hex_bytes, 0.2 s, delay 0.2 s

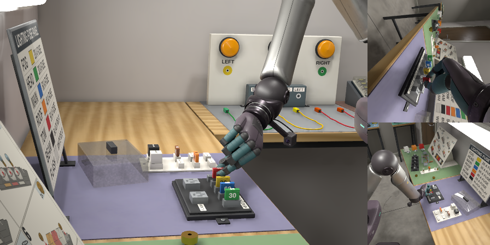R 87 332 979, -72 66 -21, 18 -11 -98, 0, tips 14 38 123, 17 54 126, 6 44 65, -10 42 58, -21 41 53. Camera 1231, 1 23 97, 100 -3 0

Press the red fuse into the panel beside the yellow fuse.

8147FA808800800800FFF8008008008057F77F380080E7FA800800800800800800
